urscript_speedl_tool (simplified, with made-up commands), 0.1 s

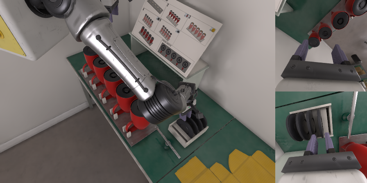R 250 763 456, 15 97 -21, -81 0 -58, 24. L -134 439 869, 0 100 0, -28 0 -96, 71. Base. Camera 1691, 0 78 63, 100 0 0

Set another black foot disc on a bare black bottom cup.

right: speedl(in_tool([0.007, 0.000, 0.044, 0.00, 0.00, 0.00]), a=5)
right: rq_move(191)
left: speedl(in_tool([0.000, 0.000, 0.000, 0.00, 0.00, 0.00]), a=5)
left: rq_move(62)
set_base([0.000, 0.000, 0.00])
